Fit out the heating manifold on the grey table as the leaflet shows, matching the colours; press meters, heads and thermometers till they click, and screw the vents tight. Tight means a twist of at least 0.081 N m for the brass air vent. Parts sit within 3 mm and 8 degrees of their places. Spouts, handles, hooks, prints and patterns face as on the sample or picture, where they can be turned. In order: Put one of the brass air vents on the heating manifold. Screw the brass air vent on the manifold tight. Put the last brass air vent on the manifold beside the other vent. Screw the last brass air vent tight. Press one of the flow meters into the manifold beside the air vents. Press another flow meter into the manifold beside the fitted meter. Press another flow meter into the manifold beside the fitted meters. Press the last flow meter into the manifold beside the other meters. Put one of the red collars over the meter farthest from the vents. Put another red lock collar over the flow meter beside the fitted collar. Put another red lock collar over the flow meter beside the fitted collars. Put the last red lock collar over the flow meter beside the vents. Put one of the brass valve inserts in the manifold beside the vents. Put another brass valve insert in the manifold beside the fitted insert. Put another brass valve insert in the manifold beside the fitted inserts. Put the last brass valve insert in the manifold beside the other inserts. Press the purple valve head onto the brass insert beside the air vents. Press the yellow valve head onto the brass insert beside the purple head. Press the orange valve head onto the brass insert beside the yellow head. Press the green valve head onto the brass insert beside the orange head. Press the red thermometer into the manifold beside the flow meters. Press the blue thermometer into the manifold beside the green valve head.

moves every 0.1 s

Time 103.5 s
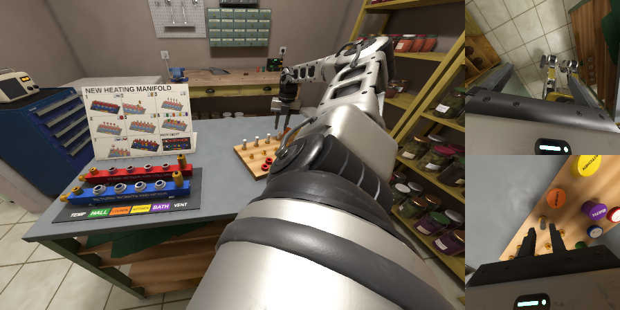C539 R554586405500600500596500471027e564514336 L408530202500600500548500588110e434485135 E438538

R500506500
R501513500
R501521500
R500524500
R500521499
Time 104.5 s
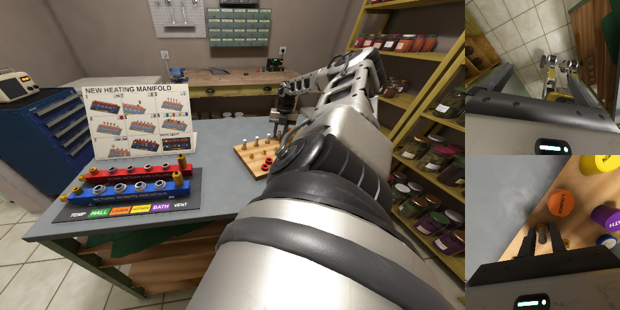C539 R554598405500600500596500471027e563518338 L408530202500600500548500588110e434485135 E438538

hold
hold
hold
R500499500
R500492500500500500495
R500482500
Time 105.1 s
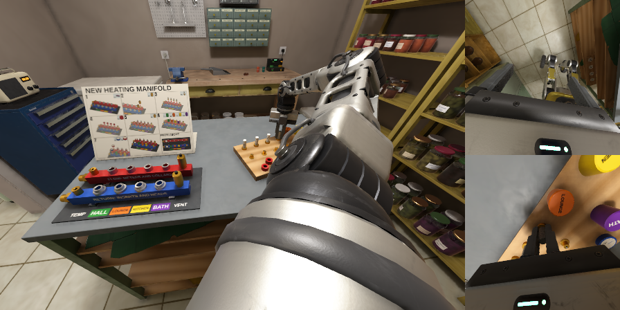C539 R554596405500600500596500471012e563518338 L408530201500600500548500588110e434485135 E438538

R500471500e505492494
R498465499
R488468494
R477475489
R465484483
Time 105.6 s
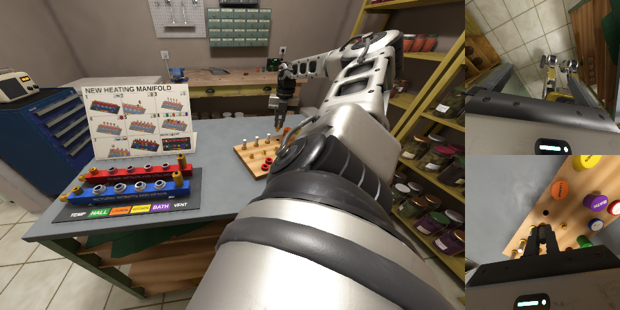C539 R549581403501600500596499471012e566511334 L408530202500600500548500588110e434485135 E438538

R458491479500500501500
R453495478
R452496477
R451497477
R451497476
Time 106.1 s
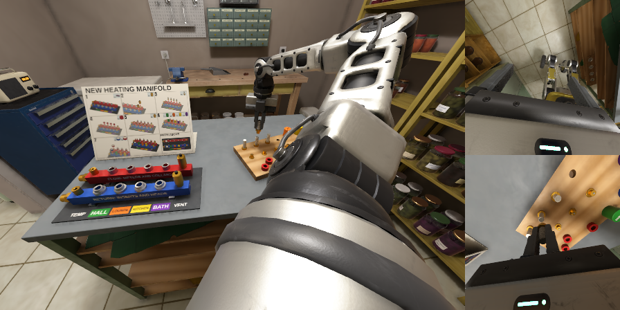C539 R524577391500600500596500471012e564506333 L408530202500600500548500588110e434485135 E438538

R451497476e492507509
R452496476
R452496477
R452497477
R458497480
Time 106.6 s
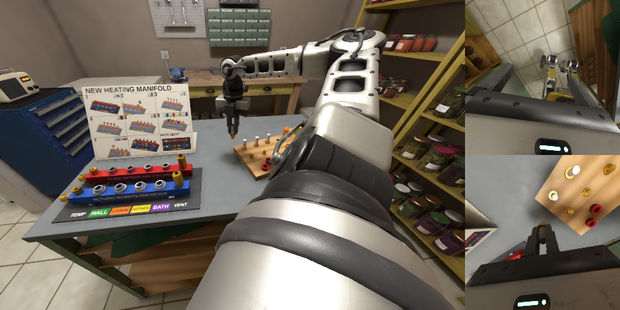C539 R497575378500600500596500471012e558512340 L408530202500600500548500588110e434485135 E438538

R465497484
R469497486e482502509
R465496484e472474504
R457495480
R453496478
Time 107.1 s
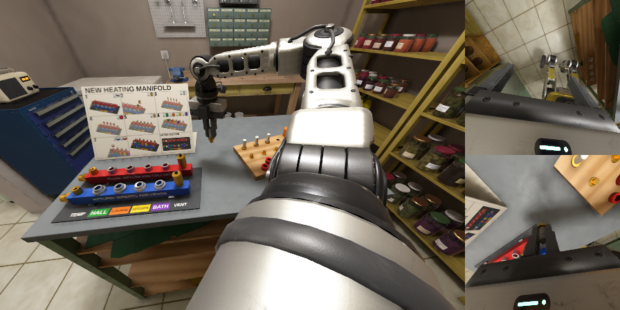C539 R478574369501600500596499471012e544508344 L408530201500600500548500588110e434485135 E438538

R451496477
R451496477
R451496477e454485497
R454499478e457492497
R458504480e459496495
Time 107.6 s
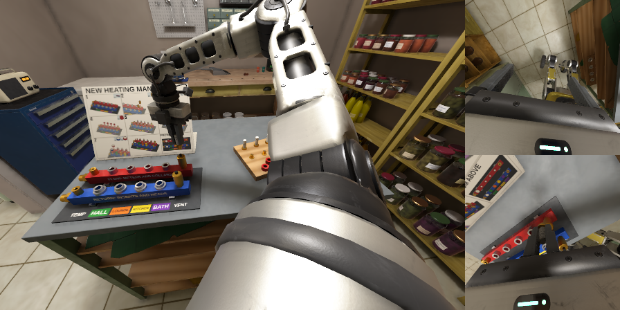C539 R452573357501600500596499471012e519498343 L408530202500600500548500588110e434485135 E438538

R466513484
R475522489
R486522494
R495517498
R500509500
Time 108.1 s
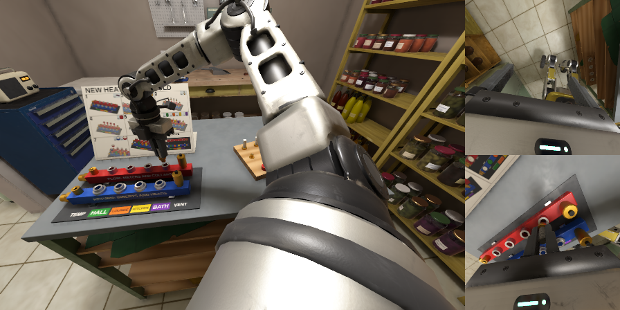C539 R440581351500600500596500471012e506499342 L408530201500600500548500588110e434485135 E438538

hold
hold
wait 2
R501501500
R501503500
R500507500
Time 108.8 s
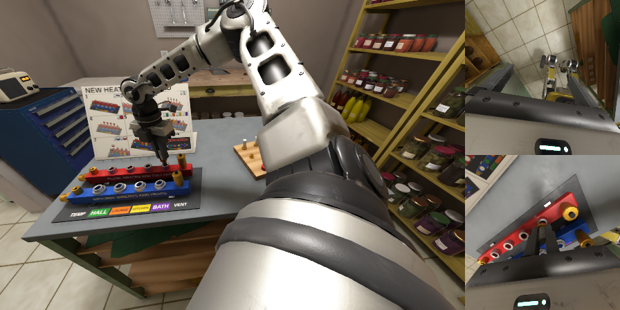C539 R441583352500600500596500471012e506499342 L408530202500600500548500588110e434485135 E438538

R500511500
R500512501
R500512500
R500512500
R500513500
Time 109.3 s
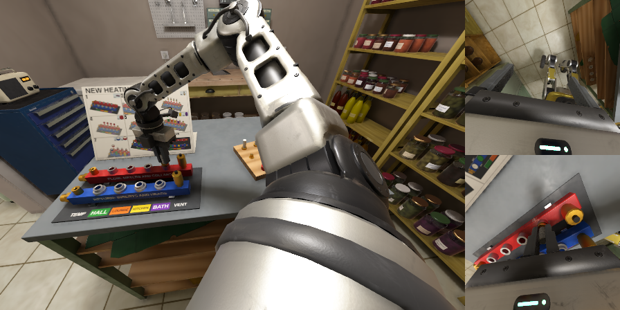C539 R440588352500600501596501471012e504501343 L408530202500600500548500588110e434485135 E438538

R500514501
hold
hold
hold
R500518501
R500521501
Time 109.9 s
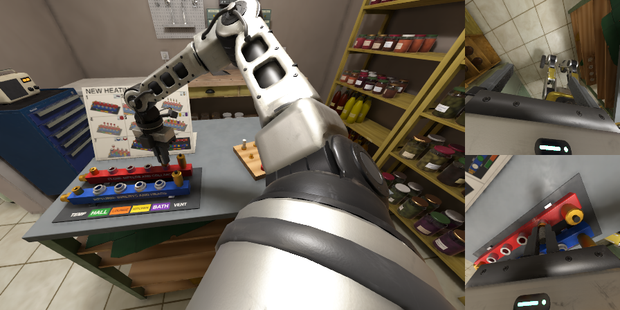C539 R440588352500600501596500471012e504501343 L408530202500600500548500588110e433485136 E438538

R500522501
R500521501
R500515501
R500509501
R500503501
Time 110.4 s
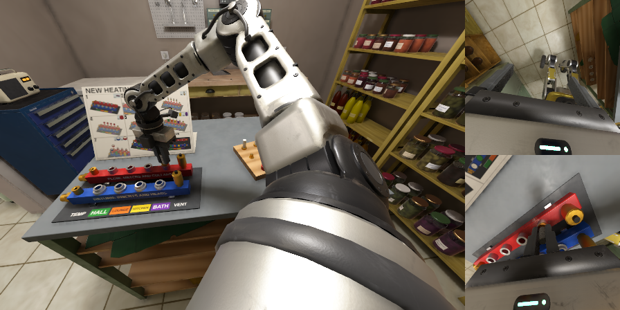C539 R440588352500600500596500471012e504501343 L408530202500600500548500588110e434485135 E438538

R500497501e503501502
R499496501
hold
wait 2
R500498500
R500499500500500500512
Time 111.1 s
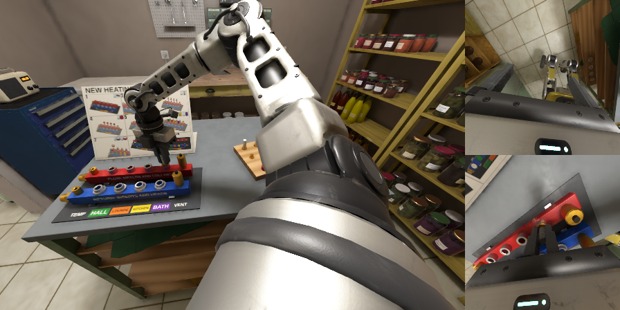C539 R441588351500600500596500471012e505501343 L408530201500600500548500588110e434485135 E438538

hold
hold
R500501500
R500500500
R500493500
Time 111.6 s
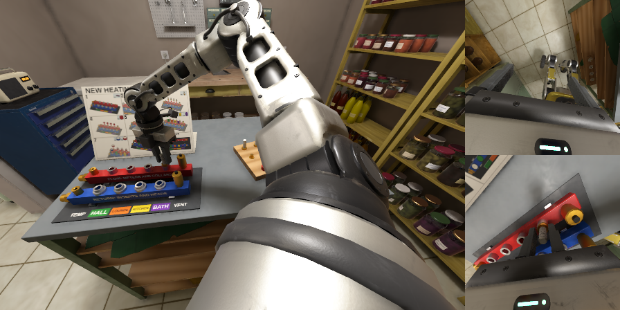C539 R441587351500600500596500471024e505501343 L408530201500600500548500588110e434485135 E438538

R500483500
R501474500
R504469502500500500503
R515475508
R528485514
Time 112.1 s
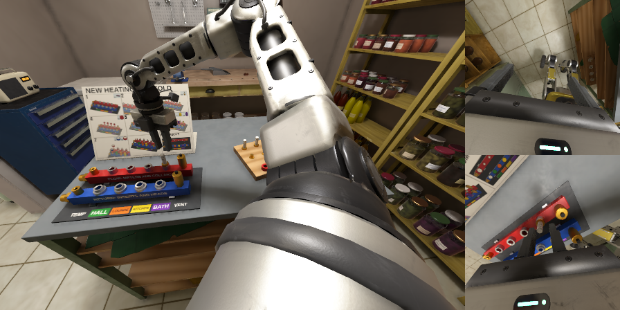C539 R445574354500600500596500471027e511497342 L408530202500600500548500588110e434485135 E438538

R540495520
R546501523e547514509
R548505523
R549506524
R549505524
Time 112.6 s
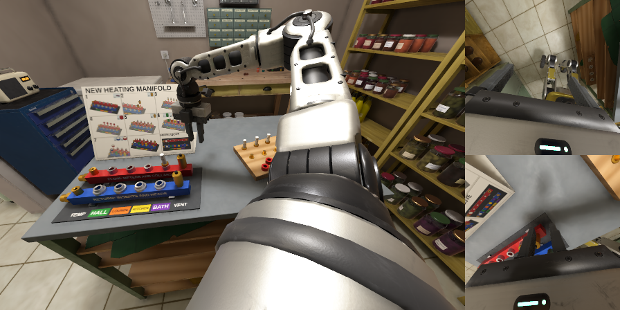C539 R470575366500600500596500471027e536504345 L408530201500600500548500588110e434485135 E438538

R547505523
R537505518
R526504513e524536500
R522502511e518549501
R521502511e510569501 Le499501500
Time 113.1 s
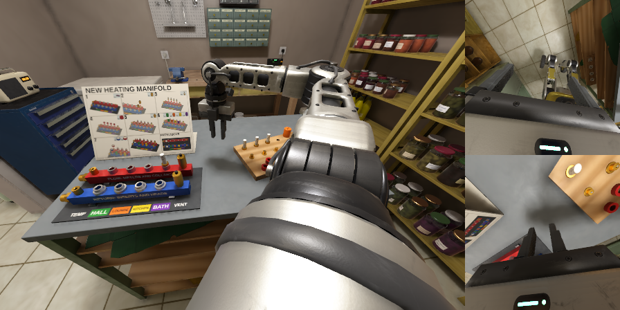C539 R487577374499600500596501472027e553525345 L408530201500600500548500588110e434485135 E438538

R524503513e502573497
R532504516e503555492
R540505518e510532489
R544504521e515517488
R548505523e518507488
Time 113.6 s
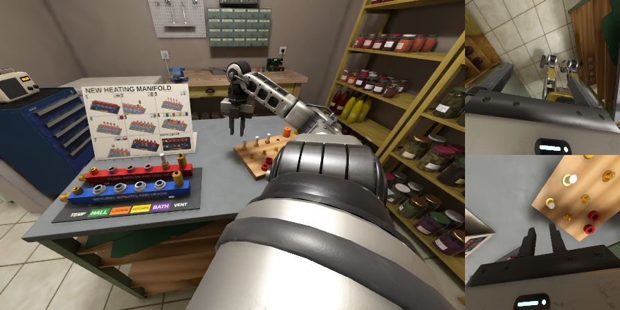C539 R506579383499600500596501471027e557552341 L408530201500600500548500588110e434485135 E438538

R550505524e519500489
R550504525e518495490
R548504525e515491493
R545504523e511493495
R540505520
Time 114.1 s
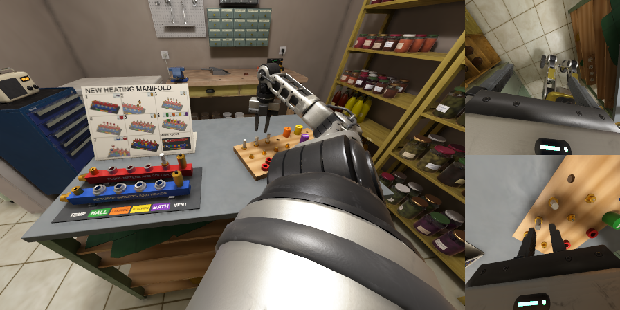C539 R532582395499600499596500471027e566550336 L408530201500600500548500588110e434485135 E438538

R534507518
R523508513
R512508507
R504505503
hold
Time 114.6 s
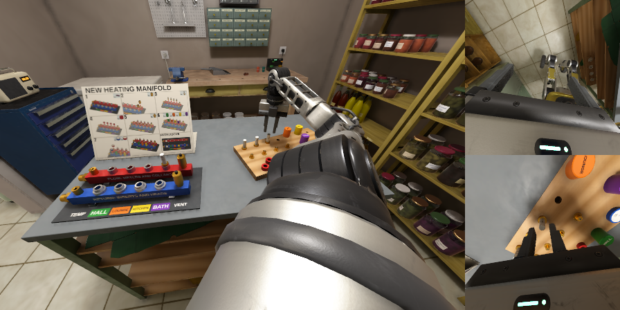C539 R541586400500600500596500471027e567551335 L408530202500600500548500588110e434485135 E438538

hold
R500499500
hold
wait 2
R499507500
R499514500
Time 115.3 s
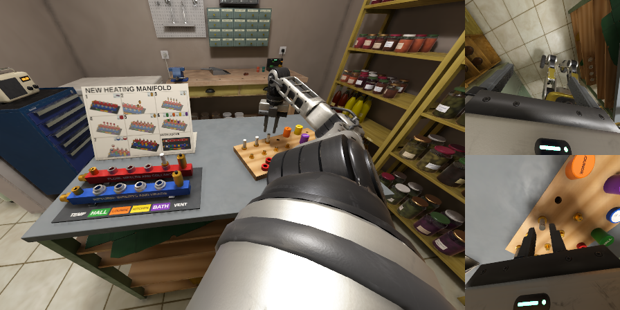C539 R540587400500600500596500471027e567551335 L408530202500600500548500588110e434485135 E438538

R499520500
R500524500
R500520500
R500514500
R500507500
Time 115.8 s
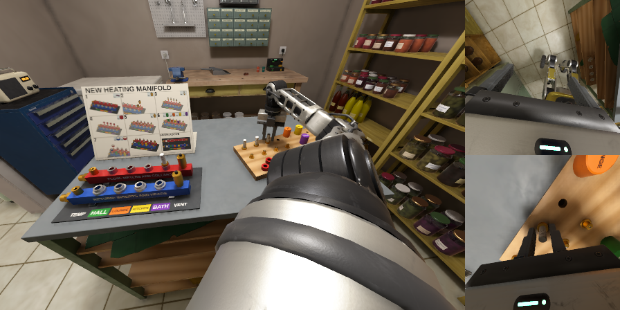C539 R540597400500600500596500471027e567554333 L408530201500600500548500588110e434485135 E438538

hold
hold
R500499500500500500481
hold
R500500500
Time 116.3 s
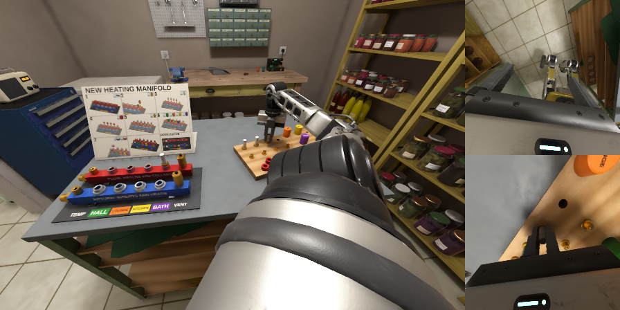C539 R540598399500600500596500471013e567554333 L408530201500600500548500588110e434485135 E438538

hold
R500496500
R500488500500500500495
R500477500
R500467500
R493465497
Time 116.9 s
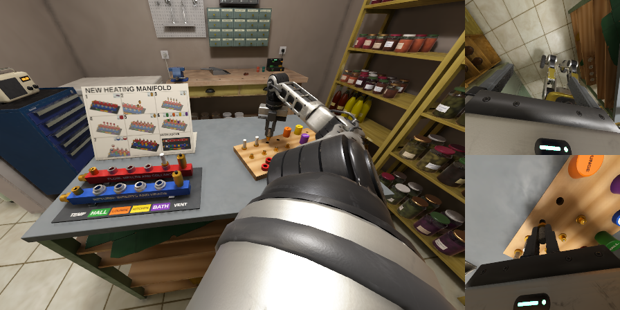C539 R540588399500600500596500471013e567552335 L408530201500600500548500588110e434485135 E438538

R482471492
R470479487e497489505
R460487483e498488504
R454493480e495489506
R451496478e492489508
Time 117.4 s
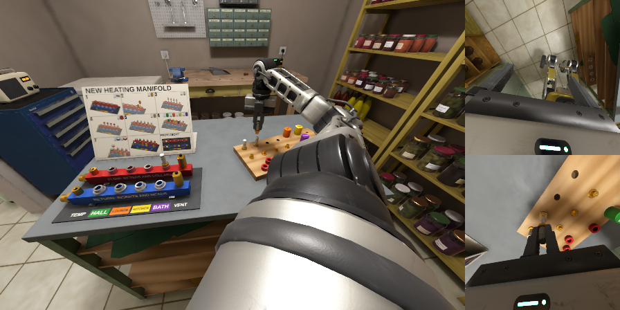C539 R526579393501600501596500471013e565546338 L408530202500600500548500588110e434485135 E438538

R450496478
R450495478
R450495478
R450496478
R450495479
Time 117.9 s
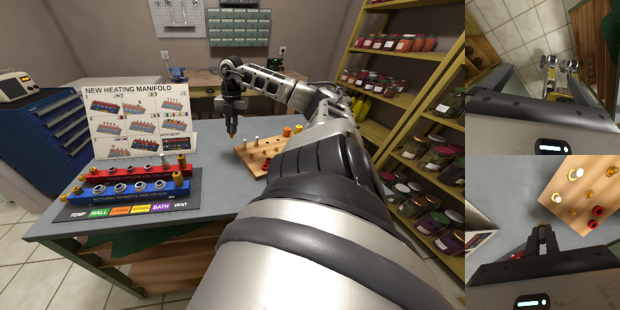C539 R496576380501600500596499471013e556535344 L408530201500600500548500588110e434485135 E438538

R450495479
R450495478
R450496478
R450495479
R450495479
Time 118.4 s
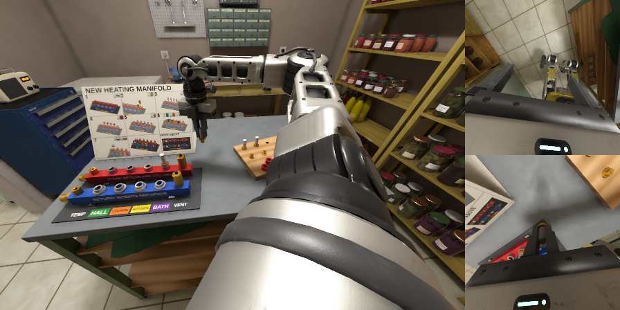C539 R469573369501600500596499471013e538518349 L408530202500600500548500588110e434485135 E438538

R449495478
R449496478
R450496479e453478492
R452496479
R455499481
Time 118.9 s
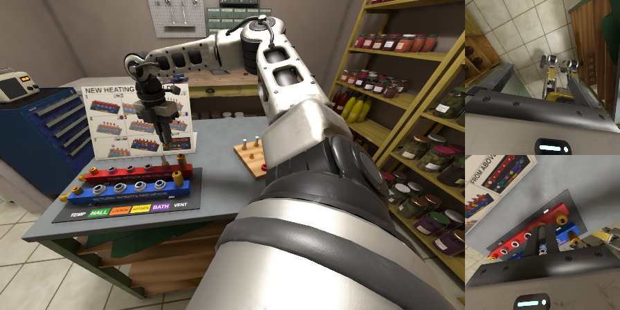C539 R444571358501600500596500471013e512505346 L408530201500600500548500588110e434485135 E438538

R458506482
R466514485
R477524490
R488526495
R495520498
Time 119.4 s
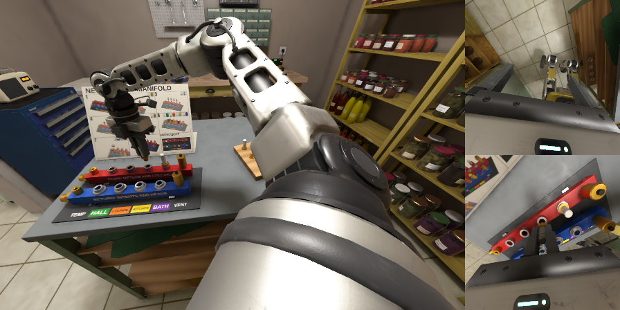C539 R426580350501600500596500471013e495507342 L408530201500600500548500588110e434485135 E438538

R499511500
hold
hold
hold
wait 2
R500501500
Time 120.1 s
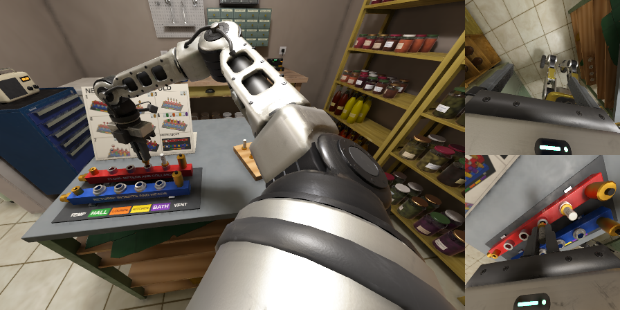C539 R426583350500600500596500471013e495508343 L408530201500600500548500588110e434485135 E438538

R500503500
R500507500
R500510499e499507502
R500512499
R500512501
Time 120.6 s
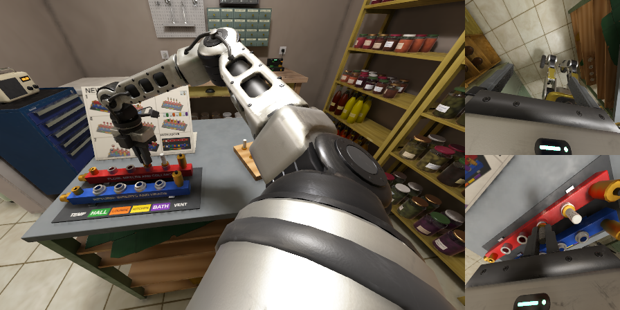C539 R426588350500600500596500471013e494511343 L408530201500600500548500588110e434485135 E438538

R500512501
R500512501
R500513501
hold
hold
R500517501e497502499
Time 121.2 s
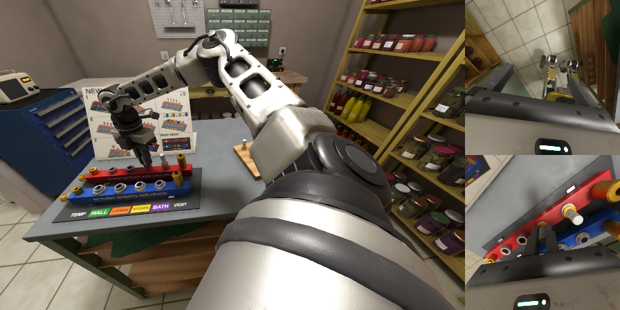C539 R425588350500600500596500471013e493511344 L408530202500600500548500588110e433485135 E438538

R500520501e495502498
R500521501
R500519501
R500514501
R500509501
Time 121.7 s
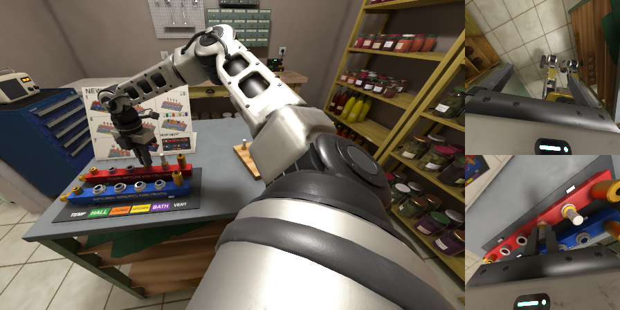C539 R425588350500600500596500471013e493510343 L408530202500600500548500588110e433485135 E438538

R500503501
R500498501
R499496501
hold
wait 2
R500498501
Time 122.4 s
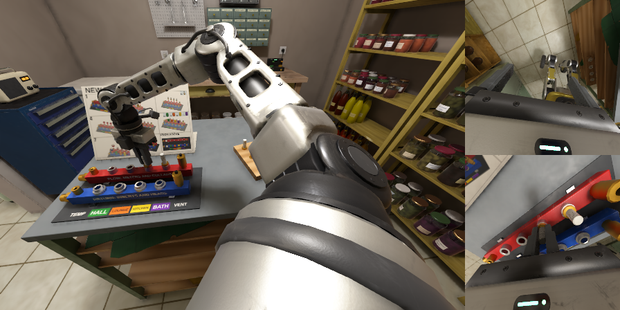C539 R426588350500600500596500471013e493509342 L408529201500600500548500588110e434485135 E438538

R500499500500500500512
hold
R500500500
hold
R500500500
R500492500
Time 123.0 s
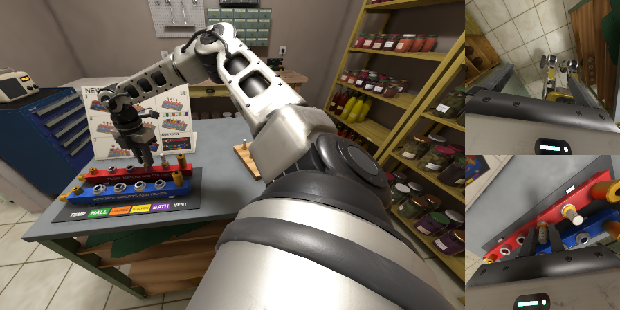C539 R426588350500600500596500471025e493509342 L408530202500600500548500588110e434485135 E438538

R500483500
R501474500
R504470502500500500503
R515475507
R528485512e530497510
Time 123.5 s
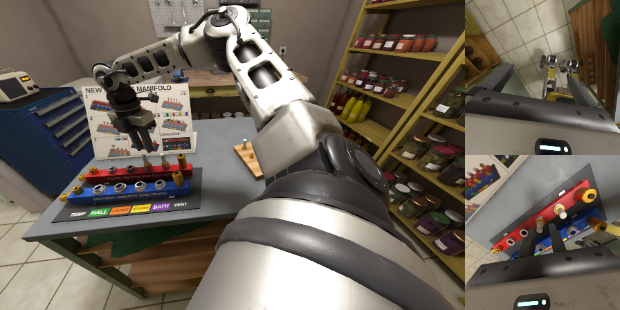C539 R430574352500600500596500471028e498503342 L408530202500600500548500588110e434485135 E438538

R540495518
R546501521
R548505521
R548505521
R549505521
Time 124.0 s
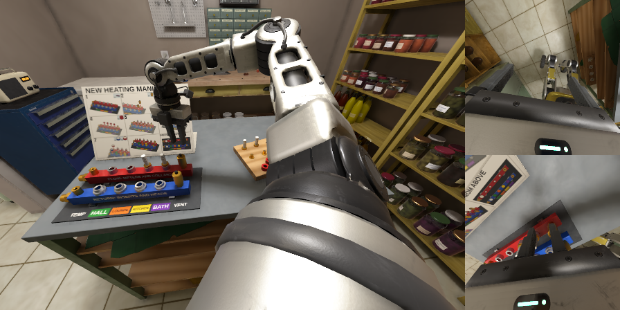C539 R455575363500600500596500471028e523507348 L408530201500600500548500588110e434485135 E438538

R549505522
R549506522e544528502
R549506522
R549506522
R548505521
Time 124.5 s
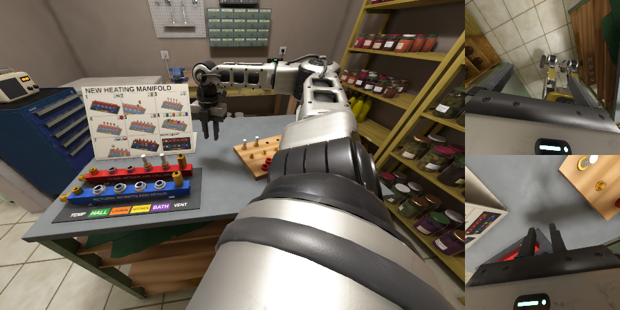C539 R482578374499600500596501471028e547523347 L408530201500600500548500588110e434485135 E438538

R548505522
R549506522
R549506522e518543487
R550505522e514533487
R549505521e513521488
